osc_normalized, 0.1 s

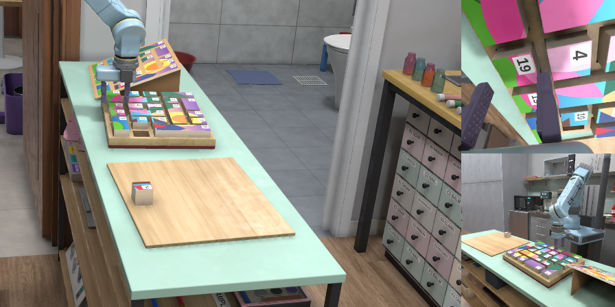R 509 322 70, 0 0 -100, 98 18 0, 48. Base. Camera 678 -1659 763, 6 92 -39, 99 -3 10

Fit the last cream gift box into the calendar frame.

[0.022, -0.093, 0.042, 0.000, 0.000, 0.007, -0.34, 0.000, 0.000, 0.000]
